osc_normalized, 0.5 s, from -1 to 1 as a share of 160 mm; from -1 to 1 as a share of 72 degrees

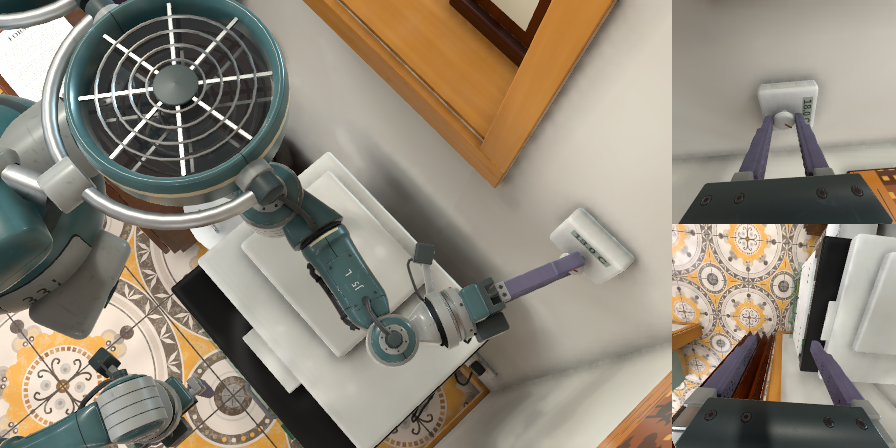R 349 2 1048, 0 0 -100, 0 100 0, 80. L 548 474 1202, 33 95 2, -2 -1 100, 32. Camera 511 146 2029, -22 18 -96, 67 74 -1

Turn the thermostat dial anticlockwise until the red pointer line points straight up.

[0.000, 0.000, 0.000, 0.000, 0.000, 0.000, -1.00, 0.004, 0.002, 0.000, -0.188, -0.523, -0.006, 0.42]
